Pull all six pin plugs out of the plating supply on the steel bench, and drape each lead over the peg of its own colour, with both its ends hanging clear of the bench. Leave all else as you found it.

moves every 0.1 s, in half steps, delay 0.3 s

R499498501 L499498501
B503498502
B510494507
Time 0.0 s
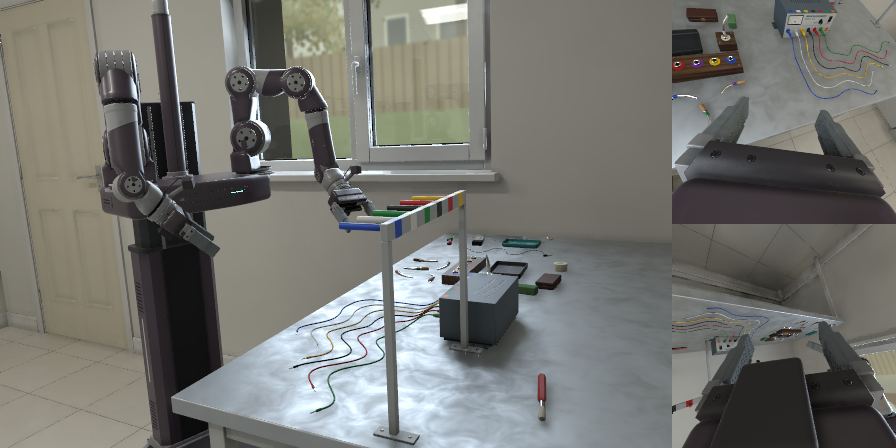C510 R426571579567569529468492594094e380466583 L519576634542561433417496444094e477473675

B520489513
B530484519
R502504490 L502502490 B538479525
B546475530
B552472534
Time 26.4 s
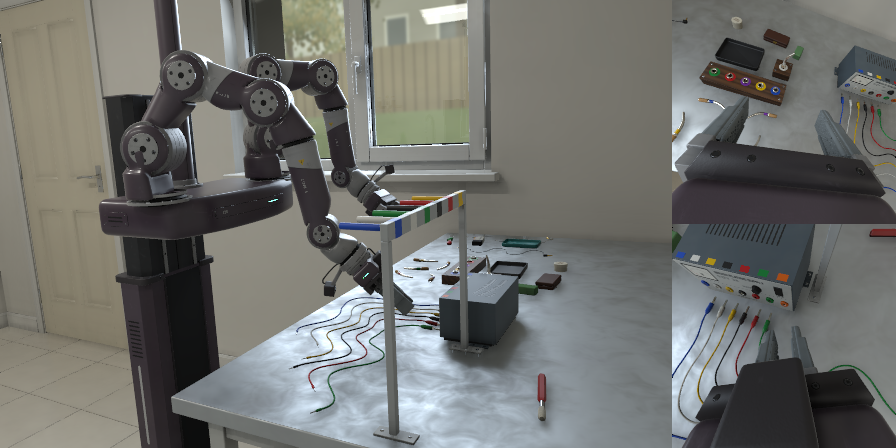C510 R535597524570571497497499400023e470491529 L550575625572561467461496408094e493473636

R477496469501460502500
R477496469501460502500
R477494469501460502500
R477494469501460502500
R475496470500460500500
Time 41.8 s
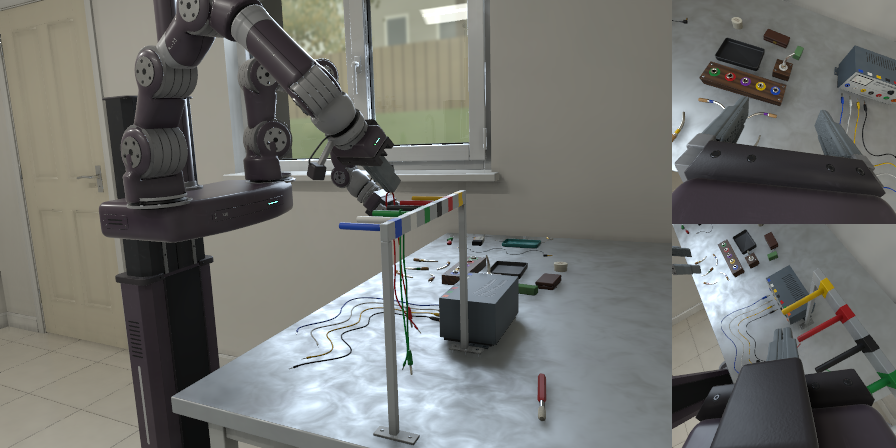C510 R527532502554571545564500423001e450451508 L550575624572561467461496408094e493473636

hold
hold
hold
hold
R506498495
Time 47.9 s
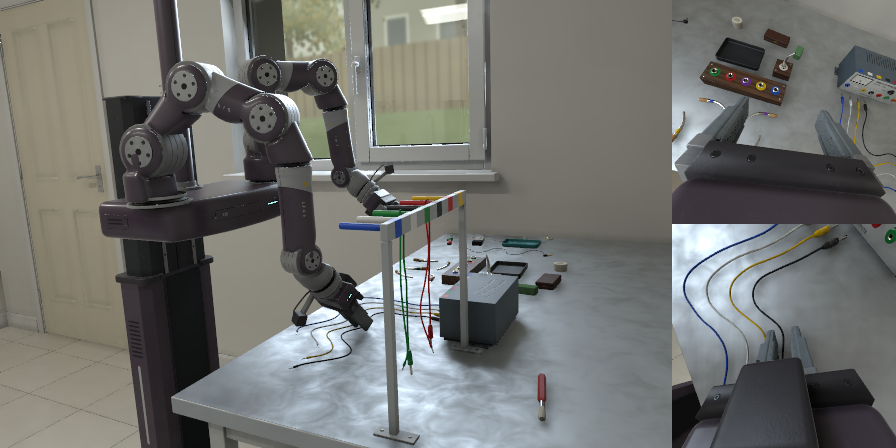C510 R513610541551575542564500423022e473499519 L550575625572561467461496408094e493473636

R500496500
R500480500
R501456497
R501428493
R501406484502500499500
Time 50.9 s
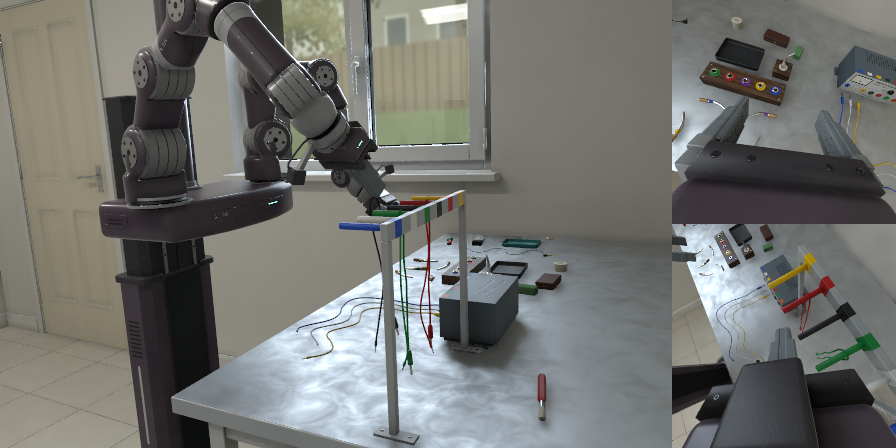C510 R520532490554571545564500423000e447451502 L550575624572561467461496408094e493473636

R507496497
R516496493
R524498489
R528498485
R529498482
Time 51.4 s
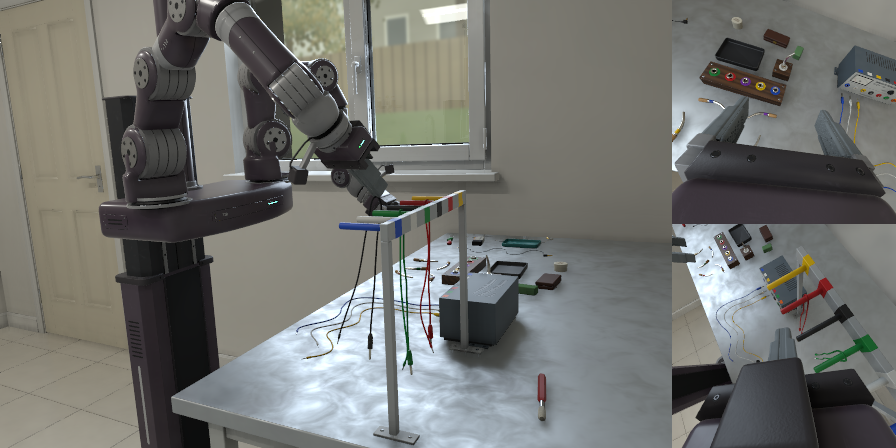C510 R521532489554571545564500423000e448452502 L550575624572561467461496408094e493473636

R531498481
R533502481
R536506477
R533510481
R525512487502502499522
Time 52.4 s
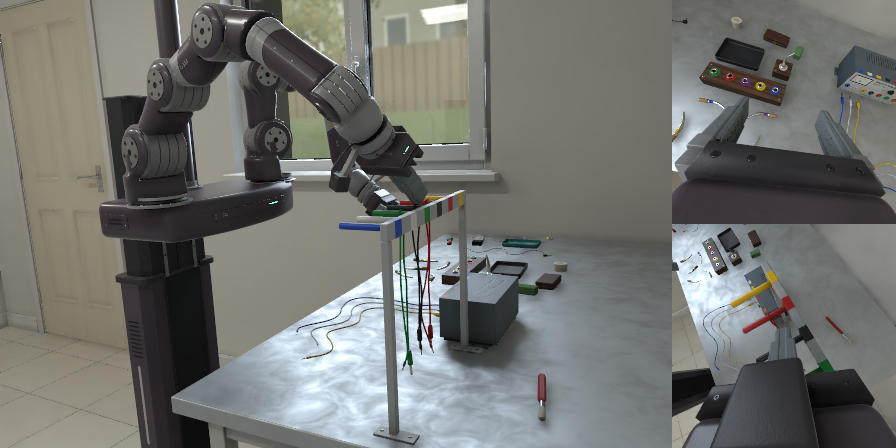C510 R536535481554571545564501423000e458463495 L550575624572561467461496408094e493473636

R500496500
R498490501
R498482501
R498478501
R498480501
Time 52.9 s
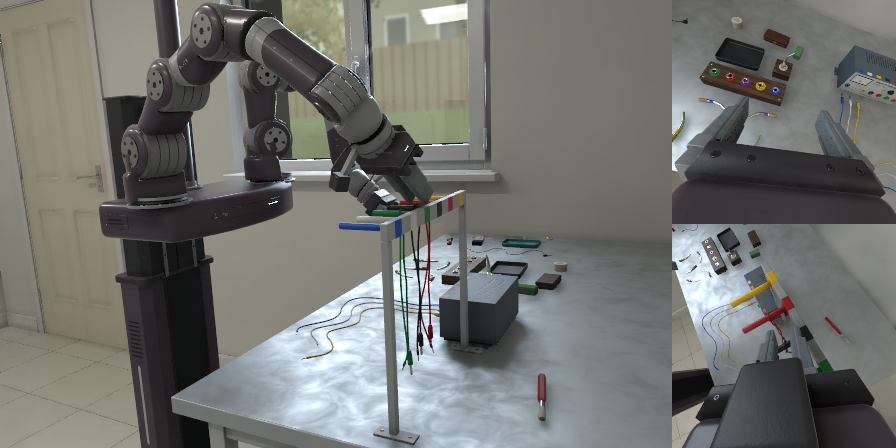C510 R536534481554571545564500423022e458463495 L550575624572561467461496408094e493473636

R496486500
R497494499
hold
hold
hold
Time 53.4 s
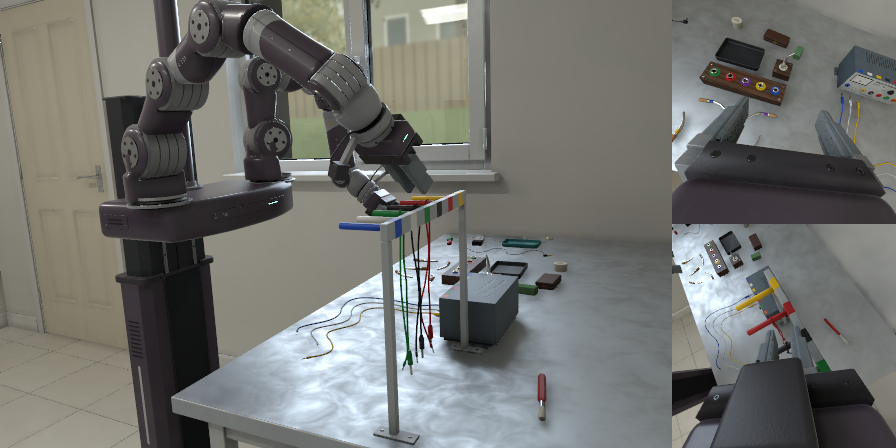C510 R536530481554571545564500423022e457462496 L550575624572561467461496408094e493473636

hold
hold
R479498512
R458498524
R432498540
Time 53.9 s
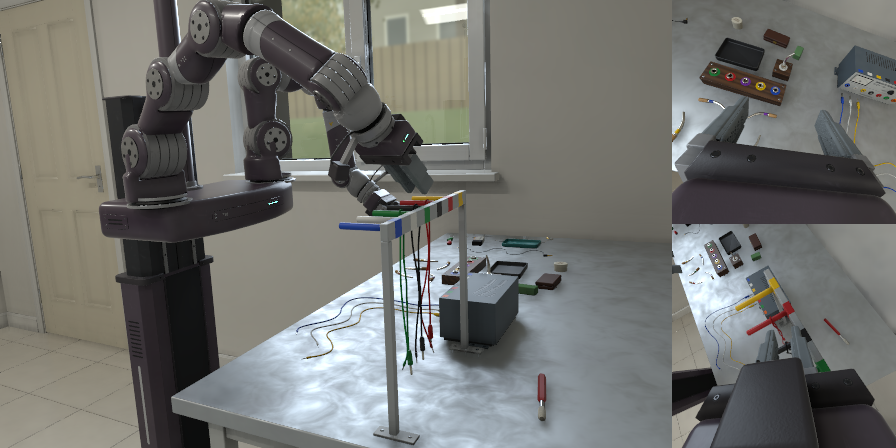C510 R536530481554571545564500423022e457462496 L550575624572561467461496408094e493473636

R420506552
R436532567
R462560577501496502500
R480574582499490503500
R486576585499484503500
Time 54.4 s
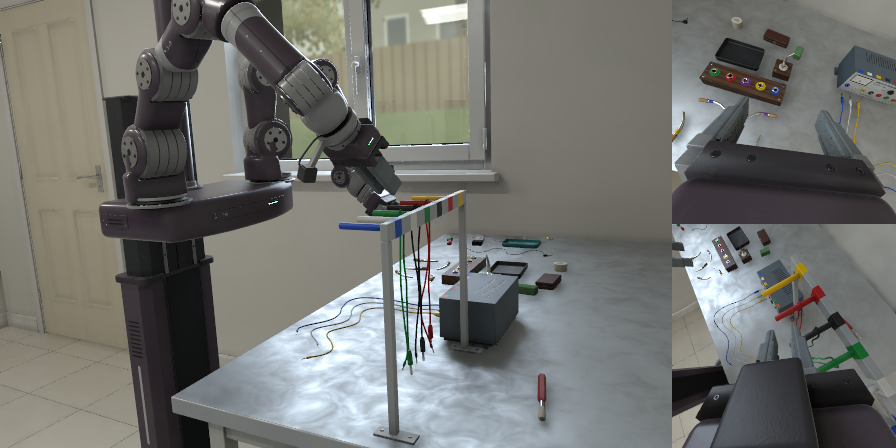C510 R522532490555571544564499423022e449453501 L550575625572561467461496408094e493473636

R487576587499482503500
R487574587498482501500
R487574587498482501500
R487574587498482501500
R489574586500482500500
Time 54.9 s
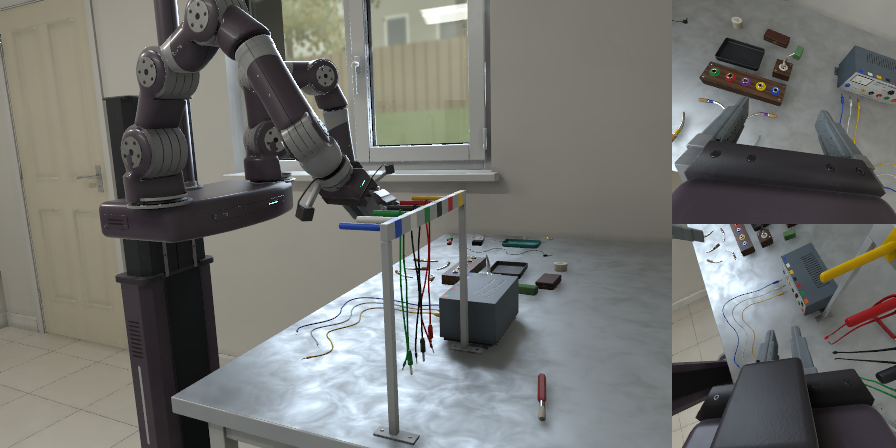C510 R518552513548572550572500431022e453456507 L550575624572561467461496408094e493473636

R489574586500482500500
R488574585498482501500
R486574585498482501500
R487574583498482501500
R489578577498480501500
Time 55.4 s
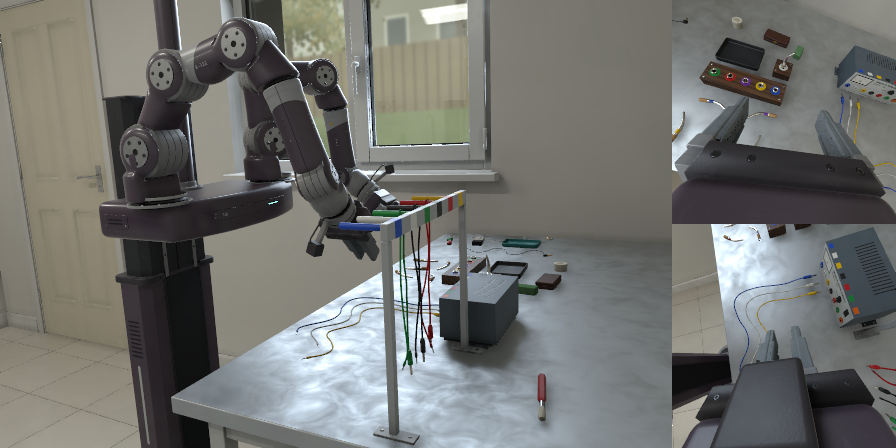C510 R516572536539573556583500444022e465467513 L550575625572561467461496408094e493473636

R490588564500476500500
R492594545500474500500
R494590525500480500500
R497576508499490498500
R497556499
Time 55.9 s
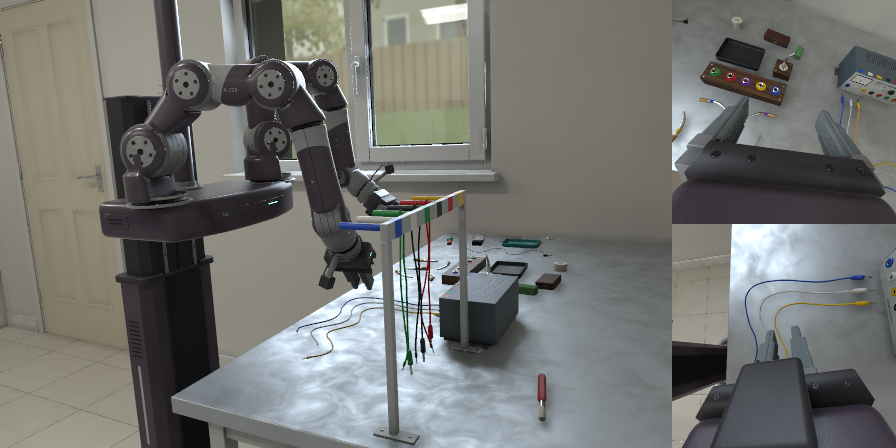C510 R514595556525574562592500462022e476484523 L550575625572561467461496408094e493473636

R497534499
R499516498
hold
hold
hold
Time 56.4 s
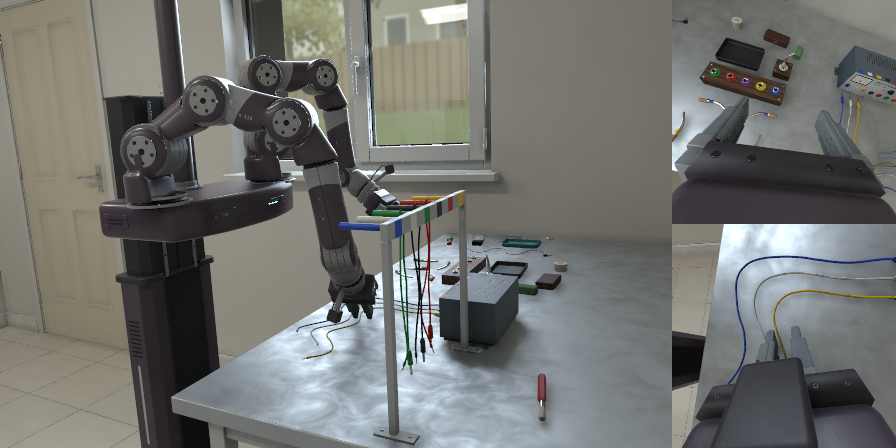C510 R513610558521574563595500469022e482501524 L550575625572561467461496408094e493473636

R499502498
R499500498498500501478
hold
hold
hold
R498496501
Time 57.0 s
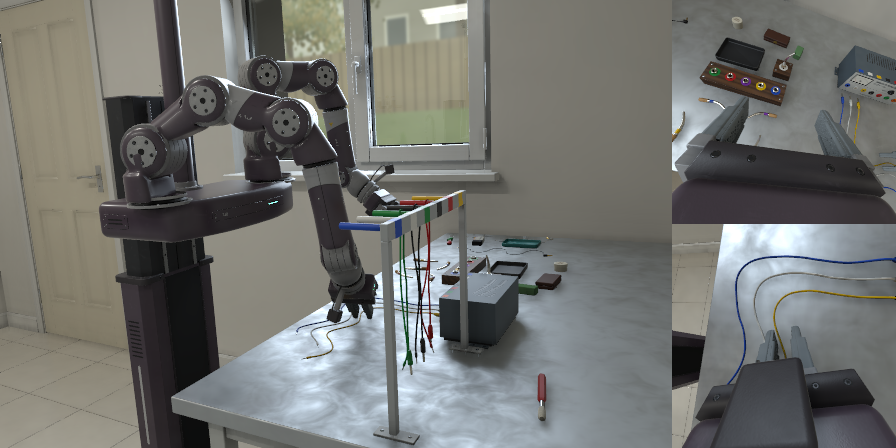C510 R514610558521575563595500469009e482501524 L550575625572561467461496408094e493473636

R500480500500502500500
R499458498500504500500
R503430492502510499500
R505410487504516498500
R512400473504522498500
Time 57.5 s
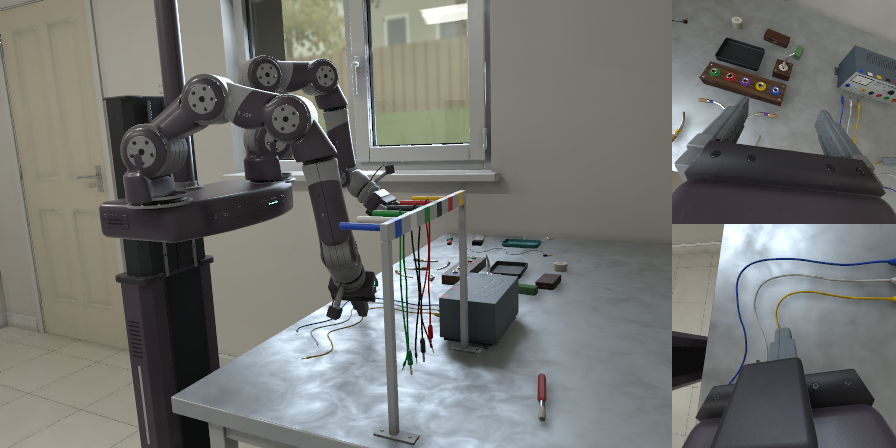C510 R514608558521575563595500468000e481500525 L550575625572561467461496408094e493473636

R518402459504526498500
R524410443504526498500
R530418431504524498500
R533422423504524498500
R534424421502526499500
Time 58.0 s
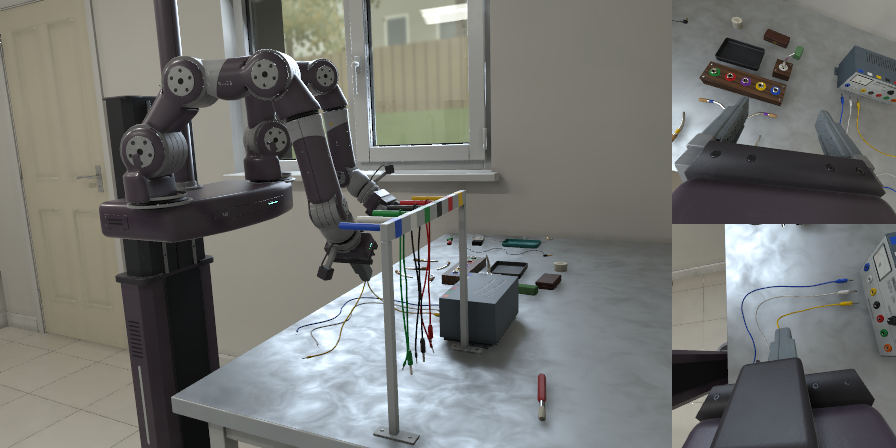C510 R517584551534573559587499451000e474479523 L550575625572561467461496408094e493473636

R534424421502526499500
R531424424504524498500
R529422429503522497500
R528420437501518497500
R523420450500512500500
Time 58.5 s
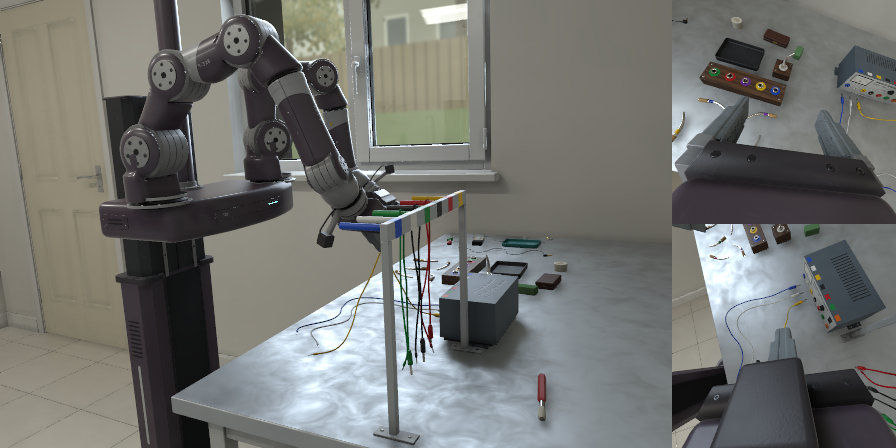C510 R526564531548572551573500432000e465465515 L550575625572561467461496408094e493473636

R518422463500508500500
R514424474
R511428480
R508438483
R506452489
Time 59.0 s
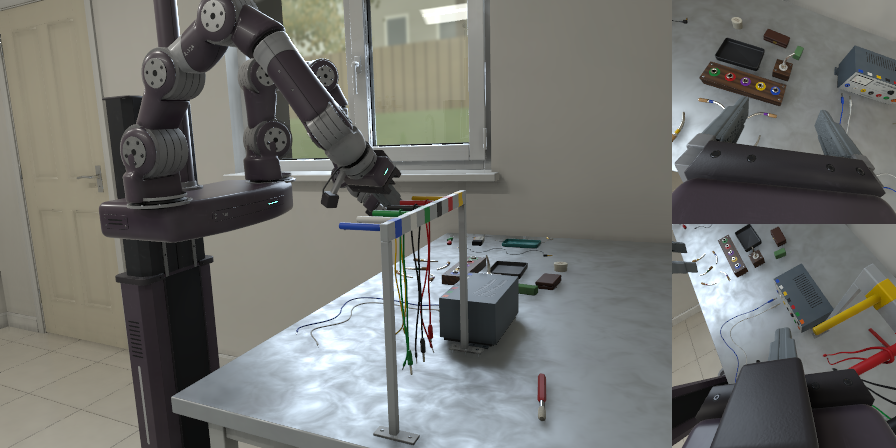C510 R532544517554571545564500423000e458455513 L550575624572561467461496408094e493473636

R502474495
R499490498
hold
hold
hold
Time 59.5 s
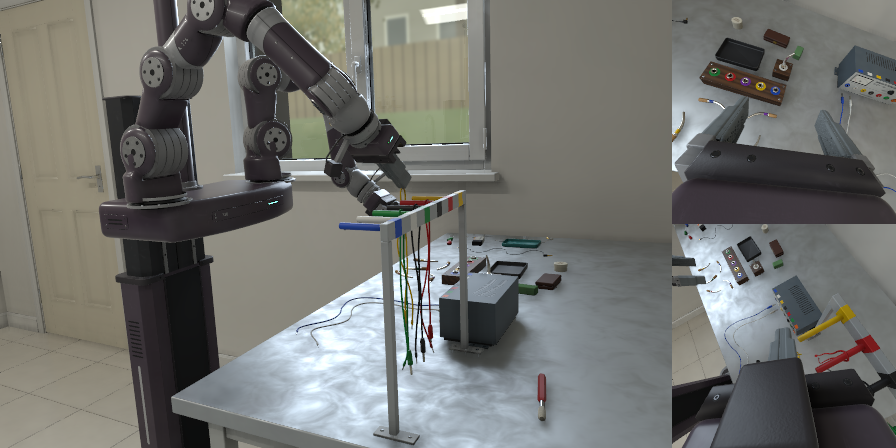C510 R534532514554571545564500423000e454450513 L550575625572561467461496408094e493473636

hold
hold
hold
R499498498
R507498497
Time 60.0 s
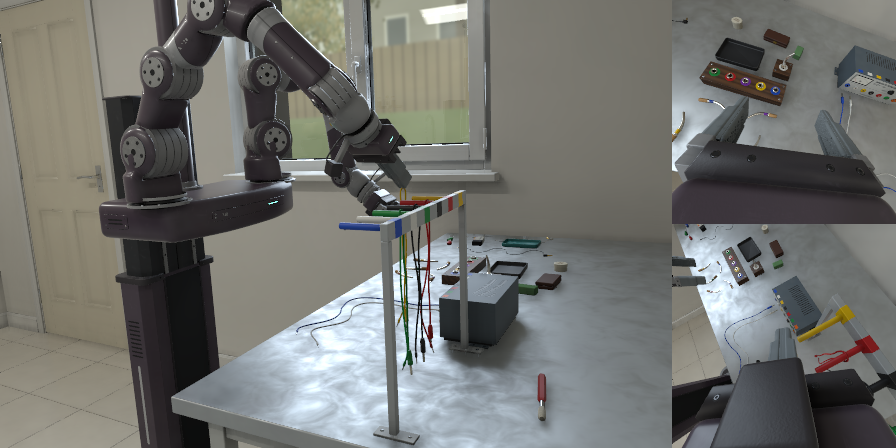C510 R534532514554571545564500423000e454450513 L550575625572561467461496408094e493473636

R515500493
R521500488
R526498484
R529498482
R531500481
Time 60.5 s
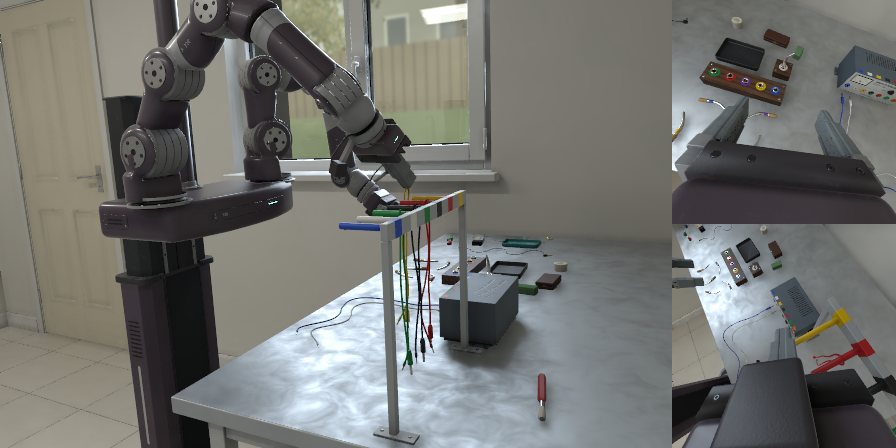C510 R537532513554571546564500424000e455451513 L550575625572561467461496408094e493473636

R532502479
R534506478
R530510480
R524512485501502497522
R512506492
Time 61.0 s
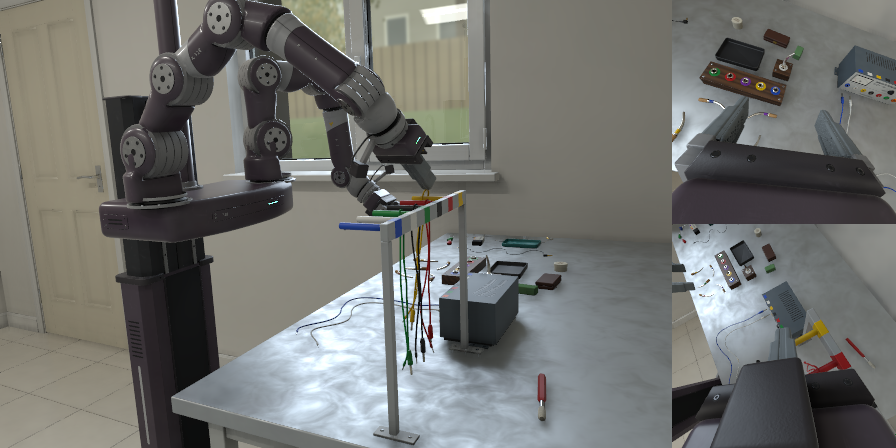C510 R545532508554571546565500424000e461456510 L550575625572561467461496408094e493473636

hold
hold
R498496501
R499490498
R497482499
